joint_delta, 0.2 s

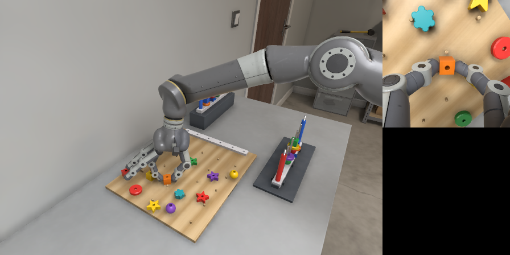R joints 9 73 20 44 -29 75 -56, 818 32 41, 2 20 -98, 81 57 14, 22, tips 0 -23 176, 30 124 157, 0 22 179, -30 124 157. Torso joints 778. Base. Camera 469 536 595, 40 -76 -52, -88 -47 1

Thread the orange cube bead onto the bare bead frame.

R500500500500500499500484t500503500i500499501m500495500r500499501 B500500500
